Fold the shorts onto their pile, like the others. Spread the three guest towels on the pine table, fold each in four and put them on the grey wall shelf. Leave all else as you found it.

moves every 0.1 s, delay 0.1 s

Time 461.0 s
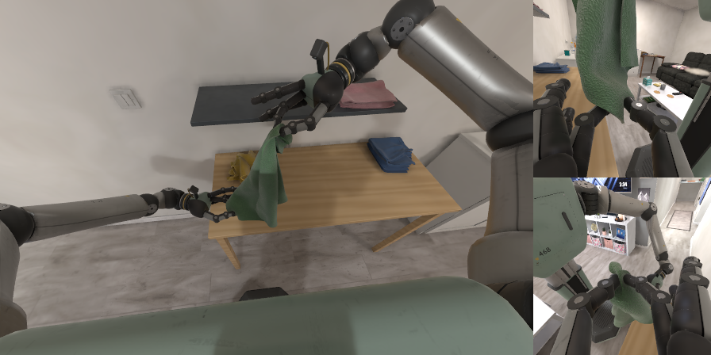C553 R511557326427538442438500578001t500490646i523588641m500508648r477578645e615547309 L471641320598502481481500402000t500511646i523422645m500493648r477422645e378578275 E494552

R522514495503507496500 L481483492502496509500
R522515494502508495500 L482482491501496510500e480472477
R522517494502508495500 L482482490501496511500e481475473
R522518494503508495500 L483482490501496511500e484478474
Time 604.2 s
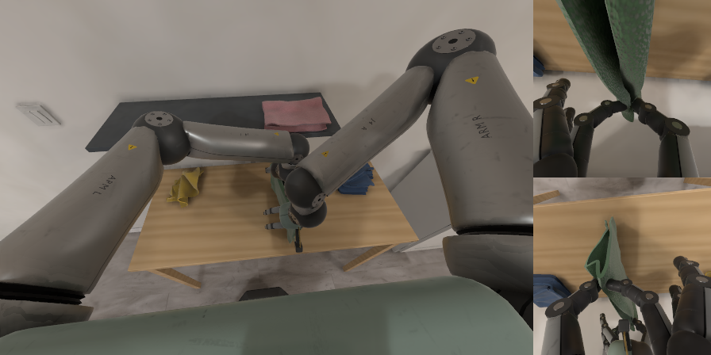C553 R522639313495594535401499488002t500466644i523577645m500485637r477578645e572529323 L516640367493576565401500489004t500522644i523422645m500501640r477422645e454556312 E494552

hold
R499500498
R499500498501500500500
hold
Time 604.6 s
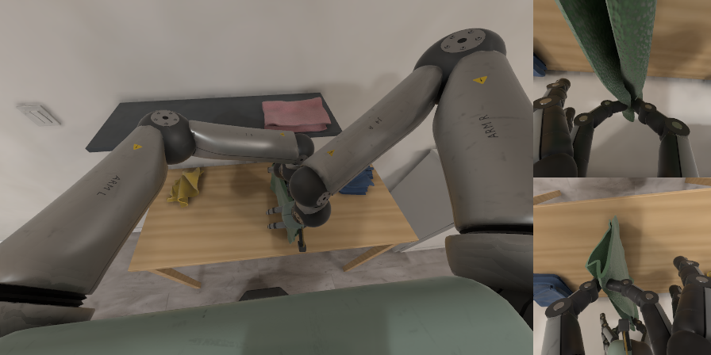C553 R524639313496594535401500488002t500466644i523577645m500485637r477578645e575529323 L518639367493576565401500489004t500522644i523422645m500501640r477422645e456555312 E494552

hold
hold
hold
hold
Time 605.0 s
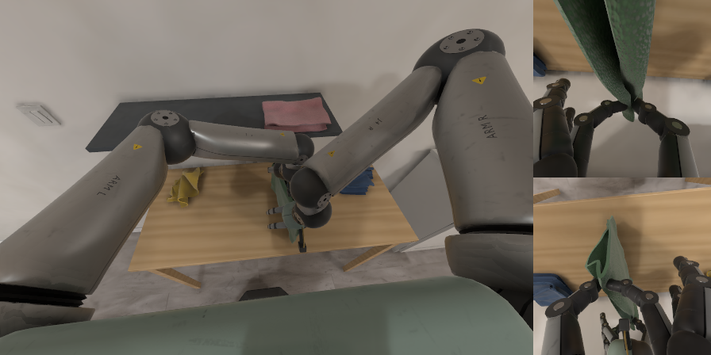C553 R524639313495593536401499488002t500466644i523577645m500485637r477578645e574529323 L518639367493576565401500489004t500522644i523422645m500501640r477422645e456555312 E494552

hold
hold
hold
hold
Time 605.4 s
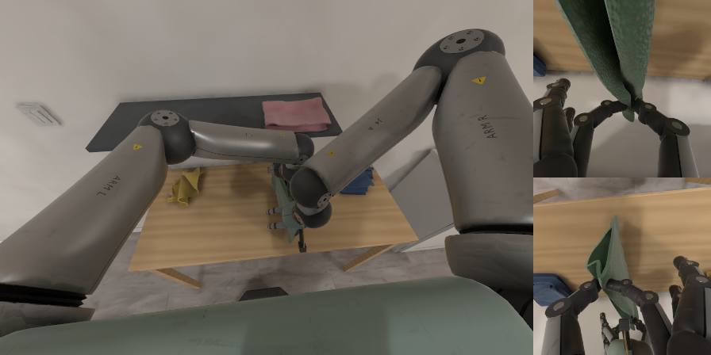C553 R524639313495593536401499488002t500466644i523577645m500485637r477578645e574529323 L518639367493576565401500489004t500522644i523422645m500501640r477422645e456555312 E494552

hold
hold
hold
hold
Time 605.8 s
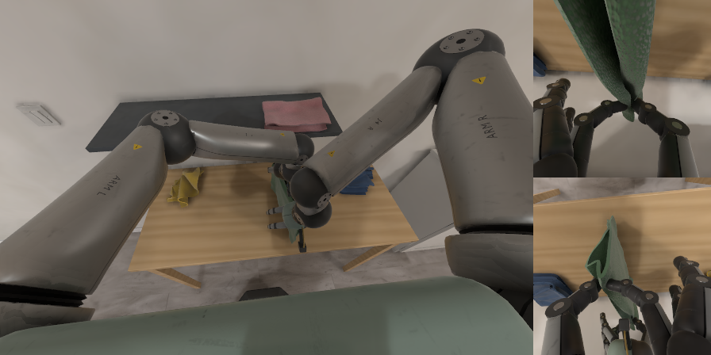C553 R524639313495593536401499488002t500466644i523577645m500485637r477578645e574529323 L518639367493576565401500489004t500522644i523422645m500501640r477422645e456555312 E494552

hold
hold
hold
hold
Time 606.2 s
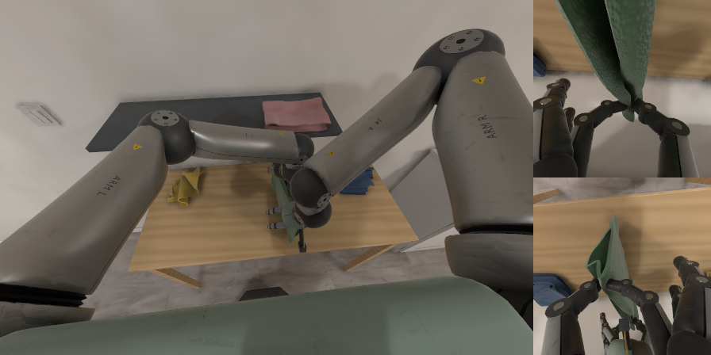C553 R524639313495593536401499488002t500466644i523577645m500485637r477578645e574529323 L518639367493576565401500489004t500522644i523422645m500501640r477422645e456555312 E494552

hold
hold
hold
hold
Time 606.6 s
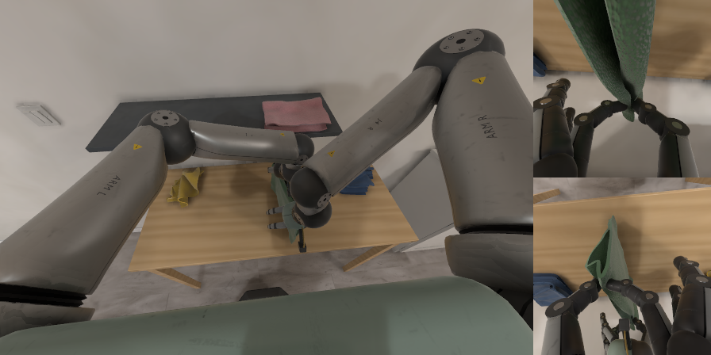C553 R524639313495593536401499488002t500466644i523577645m500485637r477578645e574529323 L518639367493576565401500489004t500522644i523422645m500501640r477422645e456555312 E494552

hold
hold
hold
hold
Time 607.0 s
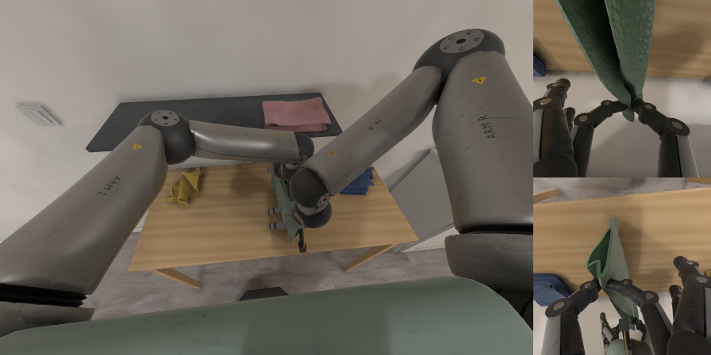C553 R524639313495593536401499488002t500466644i523577645m500485637r477578645e574529323 L518639367493576565401500489004t500522644i523422645m500501640r477422645e456555312 E494552

hold
hold
hold
hold
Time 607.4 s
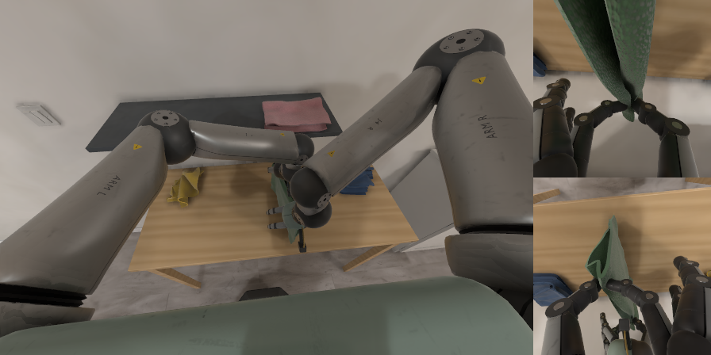C553 R524639313495593536401499488002t500466644i523577645m500485637r477578645e574529323 L518639367493576565401500489004t500522644i523422645m500501640r477422645e456555312 E494552

hold
hold
hold
hold
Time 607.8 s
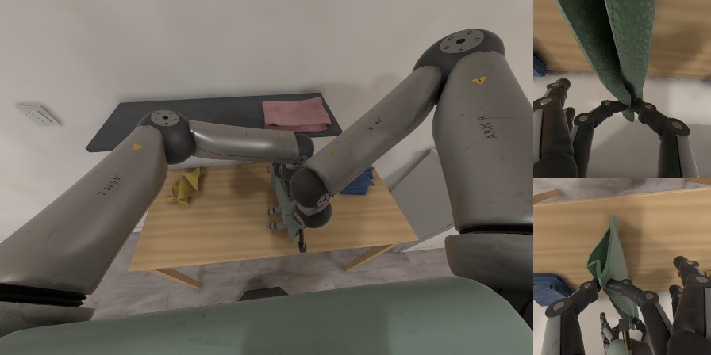C553 R524639313495593536401499488002t500466644i523577645m500485637r477578645e574529323 L518639367493576565401500489004t500522644i523422645m500501640r477422645e456555312 E494552

hold
hold
R495500498 L500500501
R491501498 L502501501501500499500
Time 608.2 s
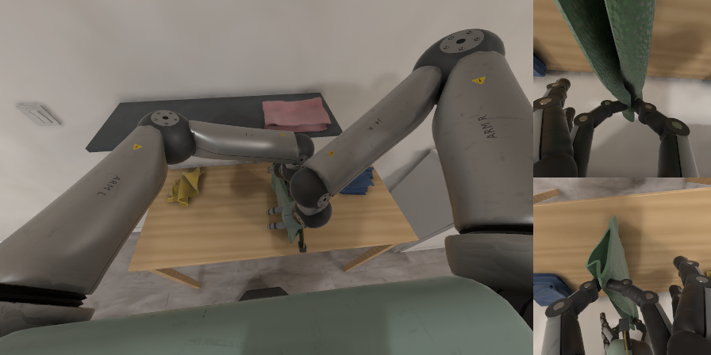C553 R524639313495593536401499488002t500466644i523577645m500485637r477578645e574529323 L518639367493576565401500489004t500522644i523422645m500501640r477422645e456555312 E494552

R485502498 L502502500
R481503498 L500504499500501499500
R477506497500501499500e473504504 L494506498m500523486
R475508496499501499500e469505502 L487508498499501498500
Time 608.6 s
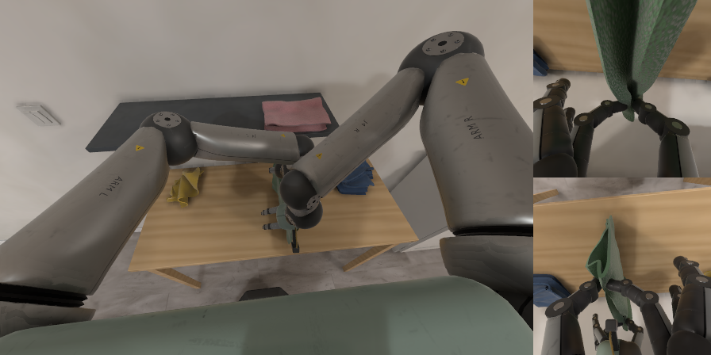C553 R519640313495593535401500488002t500466644i523577645m500485637r477578645e568530324 L519640367494576565401501490004t500522644i523422645m500501640r477422645e456556312 E494552

R475509496499501499500 L480510497499502497500
R475511497499500499500 L474512496499502497500
R476513497499500498500 L474513496499502497500
R478513496 L477513496498503497500
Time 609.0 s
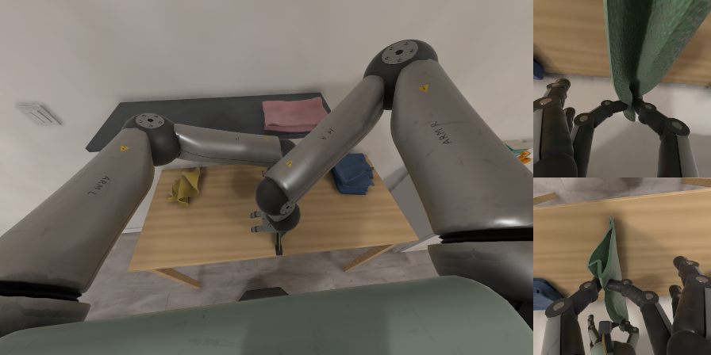C553 R508645312497594534401501489002t500466644i523577645m500485637r477578645e555533324 L512645366498577564400504492004t500522644i523422645m500501640r477422645e446557313 E494552

R479514496499501499500 L478514496498503497500t500475489
R480515497 L479515497498503496500e470501497
R481515497 L480515497499503496500
R481515497 L480515497499503496500
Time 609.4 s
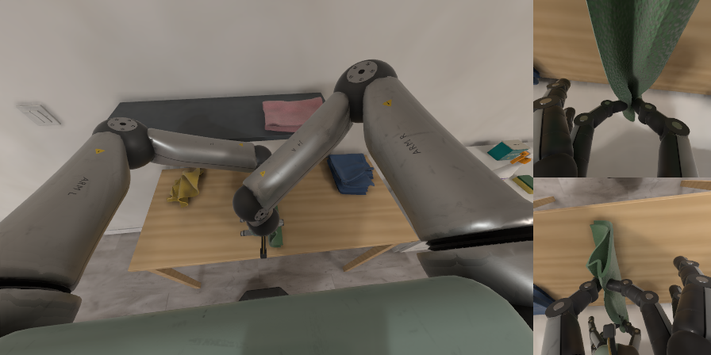C553 R500651311500594533401503490002t500466644i523577645m500485637r477578645e544540324 L503651365503578562400508495004t500522644i523422645m500501640r477422645e433558312 E494552

R481516497499500500500 L480516496499503496500
R481516497 L480516497499503496500
R482516497499500500500 L481516497498503496500
R482516497e484513496 L481516497498503496500
